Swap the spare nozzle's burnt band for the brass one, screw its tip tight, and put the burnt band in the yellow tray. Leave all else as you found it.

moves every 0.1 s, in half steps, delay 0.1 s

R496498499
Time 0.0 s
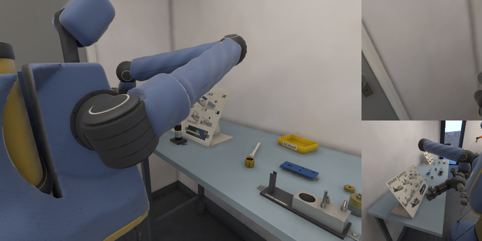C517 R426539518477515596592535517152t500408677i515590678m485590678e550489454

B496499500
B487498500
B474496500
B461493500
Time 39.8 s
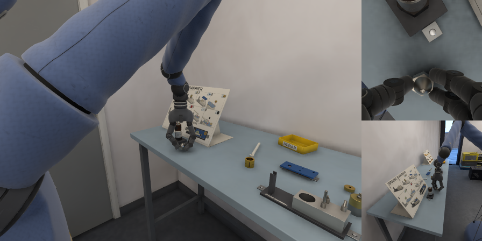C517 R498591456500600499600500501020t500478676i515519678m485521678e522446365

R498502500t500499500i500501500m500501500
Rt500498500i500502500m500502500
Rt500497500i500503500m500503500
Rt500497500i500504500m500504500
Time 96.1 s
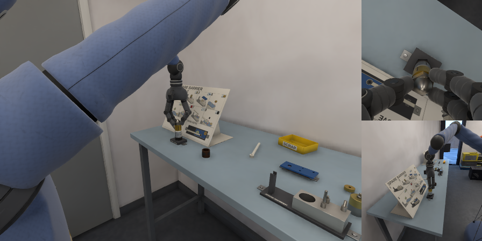C517 R494570483500600500410500543019t500478676i515519678m485520678e522458379

R498502500500526500500
R496502501500532498500
R496502501500536498500
R496502501500536500500
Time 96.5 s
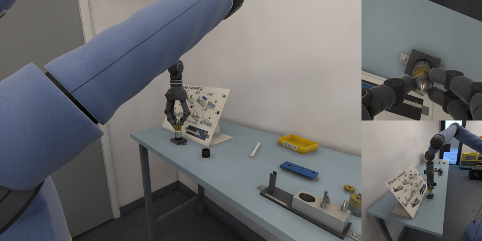C517 R494570483501600500423500564019t500478676i515519678m485520678e524461380

R498502500500538500500
R498502500498538500500
R496502501498536500500
R496504501500536498500
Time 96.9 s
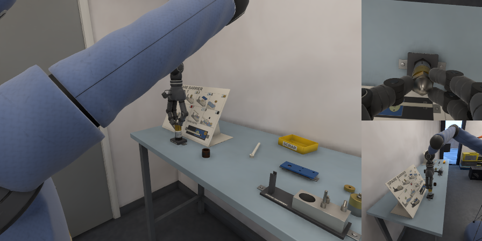C517 R494570483500600500441500581019t500478676i515519678m485520678e526464380

R496502501500538498500
R496502501500538500500
R498502500500536500500
R498502500500538500500
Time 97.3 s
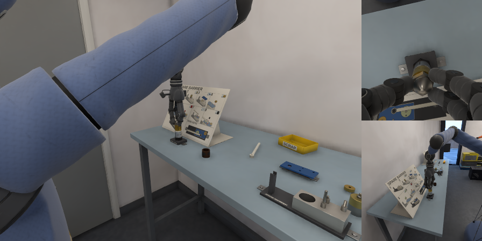C517 R494570483500600500465500594019t500478676i515519678m485520678e527467380

R496502501498538500500
R498498500500490500500
hold
hold
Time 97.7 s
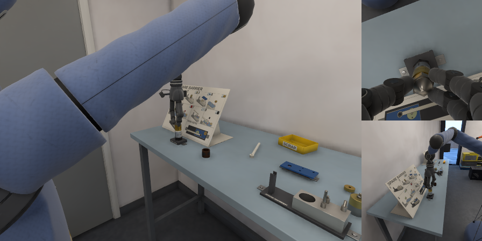C517 R494570483500600501471499596019t500478676i515519678m485520678e529469380

hold
hold
R498498500
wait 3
Rt500519492i500486495m500484494
Rt500507498i500495499m500495499
Rt500499500i500501500m500501500
Rt500498500i500502500m500502500
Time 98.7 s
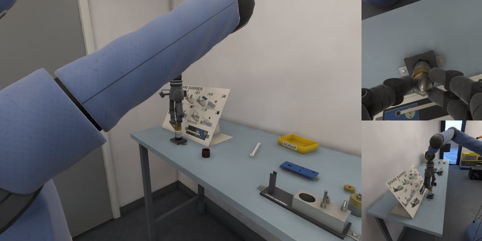C517 R494570483500600501471499596021t500477676i515520678m485521678e529468380

Rt500497500i500503500m500503500
Rt500496500i500503500m500504500
Rt500492500i500509500m500509500
R496498499t500495500i500509499m500509499
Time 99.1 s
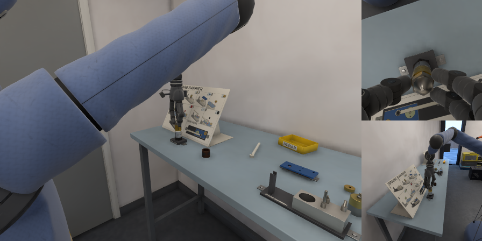C517 R494570483500600501471499596028t500473676i515524678m485524678e529468380

Ri500506500m500505500
Ri500502500
Rt500495500i500504500m500504500
R496494501500492500500t500491500i500507500m500508500e494492501
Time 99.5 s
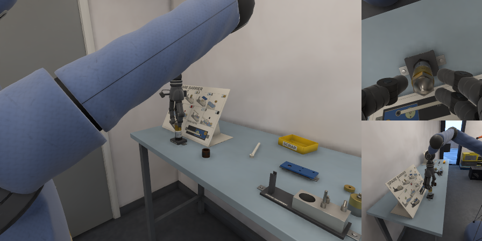C517 R494570483500600501471499596039t500469676i515531678m485531678e529468380

R498488500500484500500i500507500e484474498
R496478501500468498500e477466497
R498468500500454498500e481472497
R498458500500436500500e481470493
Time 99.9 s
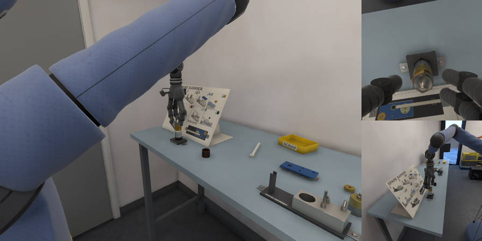C517 R493567483501600500454500589055t500460676i515538678m485538678e526463379

R500452500500422500500e478460487
R504458489502414498500e481456479
R511466478503410495500e490456463
R524480462507410491500e506462444
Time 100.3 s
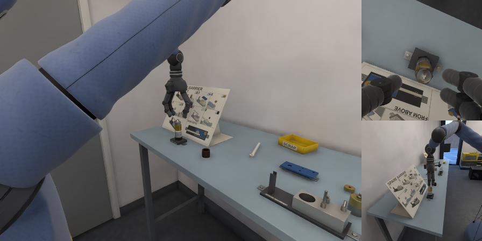C517 R495558481501600502413500549056t500460676i515538678m485538678e521454376

R533490450508410489500e520466430
R536496444508410487500e523470426
R534496446507410483500e519470424
R532498446505410481500e515472425
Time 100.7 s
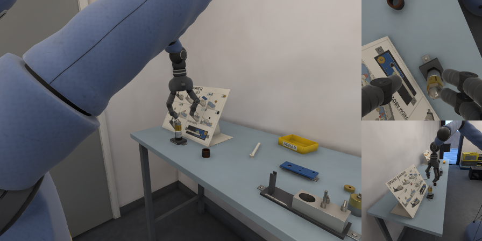C517 R502557471507599510402508483056t500460676i515538678m485538678e524446361

R532496444503410479500e515474425
R534496444503412477500e513476425
R536498446500414476500e510478424
R534498446500414472500e509482426
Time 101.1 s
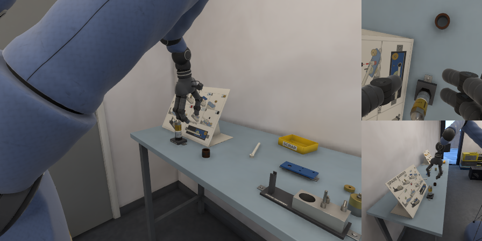C517 R511557458514597520443525422056t500460676i515538678m485538678e526438340

R532498446497414470500e509484426
R532500446495414468500e507486428
R531506451495414466500e508492434
R528516457495416464500e510496444
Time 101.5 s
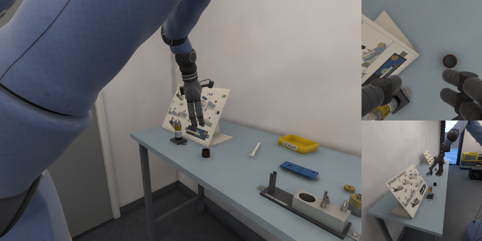C517 R519558447521593529508528404056t500460676i515538678m485538678e527434325

R522528462492418463500e520510457
R516552471492422461500e535530476
R509572478494430460500e542542496
R502572490495444466500e554560506
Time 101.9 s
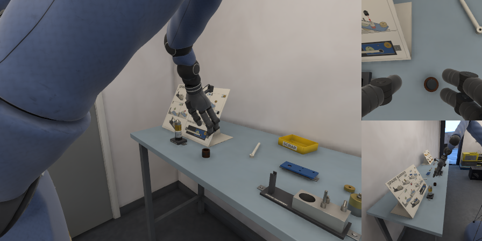C517 R523566441526589537560515421056t500460676i515538678m485538678e531436319

R497560496496458472500e564576510
R496542499497472482500e556568506
R496524499498482488500e536548500
R496508499e520526499
